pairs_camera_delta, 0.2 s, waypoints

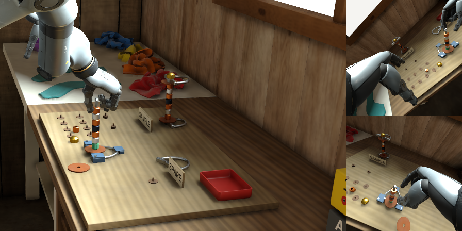R -191 -19 1500, -24 79 57, 94 3 34, 15, tips 17 24 124, 25 68 125, 6 44 75, -13 40 66. L -365 -177 1687, -7 95 31, -97 0 -24, 96, tips 17 13 122, 29 -106 123, 6 -107 125, -18 -107 121. Base. Camera 630, 7 -95 -32

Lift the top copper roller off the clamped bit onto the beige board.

R: position x=-6 y=-1 z=+16 grip=-9 thumb thumb_x=+0 thumb_y=+6 thumb_z=+0 index index_x=-1 index_y=-7 index_z=+0 middle middle_x=+0 middle_y=+0 middle_z=+0 ring ring_x=+0 ring_y=+0 ring_z=+0 | L: position x=+0 y=+0 z=+0 | base forward=+0 left=+0 turn_left=+0.0
